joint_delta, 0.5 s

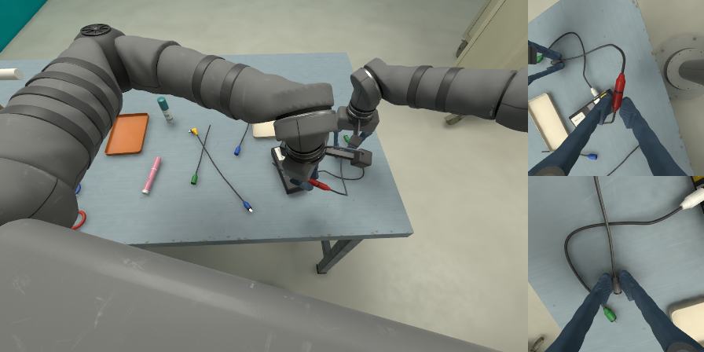R joints 89 19 -115 77 -106 78 -153, 588 -97 14, 0 0 -100, -13 99 0, 12. L joints 82 24 -90 127 -145 105 -34, 391 -7 134, 22 -14 -97, -94 24 -25, 13. Camera 86 18 612, 51 13 -85, 25 -97 0

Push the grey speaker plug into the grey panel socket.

R500501500500500499500488 L424355517346487604799487
